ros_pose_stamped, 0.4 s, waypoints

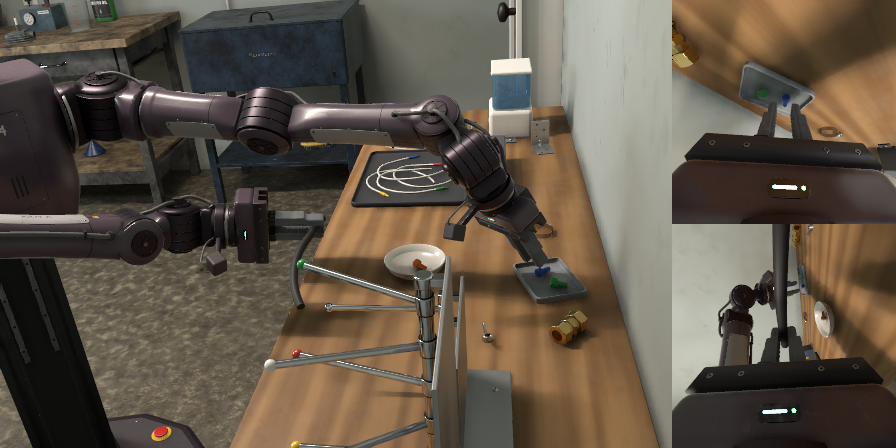R 452 400 135, 52 85 -13, -18 -4 -98, 11. L 637 674 46, 16 45 -88, -99 12 -12, 20. Camera 1297 -63 612, -77 45 -44, 55 83 -11
right_pose: {position: {x: 0.4518, y: 0.3995, z: 0.1355}, orientation: {x: -0.708, y: 0.251, z: -0.137, w: 0.646}}
right_gripper: {position: 0.0111}
left_pose: {position: {x: 0.6372, y: 0.6739, z: 0.0462}, orientation: {x: -0.652, y: 0.717, z: 0.115, w: 0.218}}
left_gripper: {position: 0.0196}

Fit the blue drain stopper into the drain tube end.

right_pose: {position: {x: 0.4519, y: 0.3994, z: 0.1355}, orientation: {x: -0.708, y: 0.251, z: -0.137, w: 0.646}}
right_gripper: {position: 0.0000}
left_pose: {position: {x: 0.6405, y: 0.6861, z: 0.0193}, orientation: {x: -0.649, y: 0.715, z: 0.144, w: 0.216}}
